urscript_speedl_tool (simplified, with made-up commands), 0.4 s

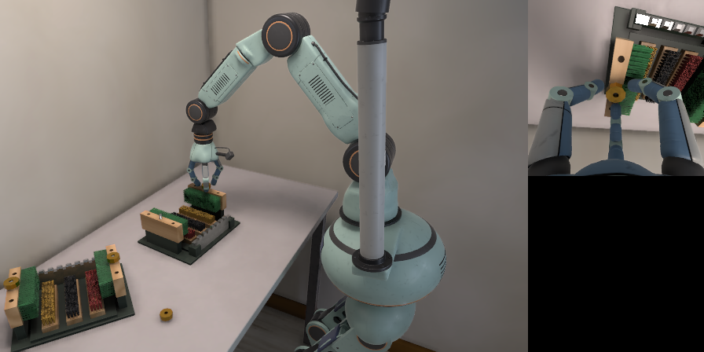R -182 587 1145, 0 100 0, -77 0 -63, 40, tips 0 -28 147, 25 14 146, -25 14 146. Base. Camera 714, 1 44 90, 100 -2 0

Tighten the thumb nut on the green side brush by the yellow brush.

speedl(in_tool([0.000, 0.000, 0.000, 0.00, -0.01, -2.07]), a=5)
rq_move(182)
set_thumb([0.000, 0.000, 0.000])
set_index([0.000, 0.000, 0.000])
set_middle([0.000, 0.000, 0.000])
set_base([0.000, 0.000, 0.000])
